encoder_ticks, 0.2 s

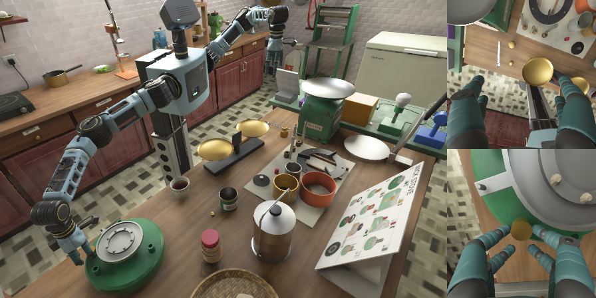R joints 109 123 -114 55 86 -78 -42, 55 -762 81, 0 1 -100, 92 -39 0, 31, tips 19 -23 132, 19 24 131, -19 18 131, -19 -18 131. L joints 140 41 -115 97 -53 97 -41, 435 183 418, 0 0 -100, 0 -100 0, 112, tips 19 66 131, 19 -66 131, -19 -66 131, -19 66 131. Torso joints 755. Base. Camera 677 -944 815, -34 72 -61, 92 39 -5
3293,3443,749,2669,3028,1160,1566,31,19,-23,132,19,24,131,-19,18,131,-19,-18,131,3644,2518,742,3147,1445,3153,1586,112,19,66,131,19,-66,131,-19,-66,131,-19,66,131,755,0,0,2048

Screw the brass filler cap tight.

3292,3444,750,2671,3028,1159,1567,13,19,-10,127,19,5,124,-19,1,124,-19,-2,124,3644,2518,742,3148,1445,3153,1586,112,19,66,131,19,-66,131,-19,-66,131,-19,66,131,755,0,0,2048
